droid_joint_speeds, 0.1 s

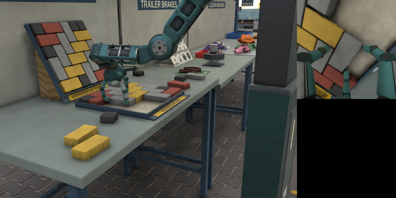R joints -17 29 62 -54 -98 -85, 532 10 50, 3 -24 -97, -13 96 -24, 99, tips 0 -57 152, 50 29 153, -50 29 153. Torso joints 787. Base. Camera -313 928 414, 57 -77 -29, -81 -59 -2

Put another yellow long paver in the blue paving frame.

[-0.12, -0.07, 0.40, -0.01, -0.26, -0.23, 0.34, 0.000, 0.000, 0.000, 0.000, 0.000, 0.000, 0.000, 0.000, 0.000, 0.000, 0.000, 0.000, 0.00]
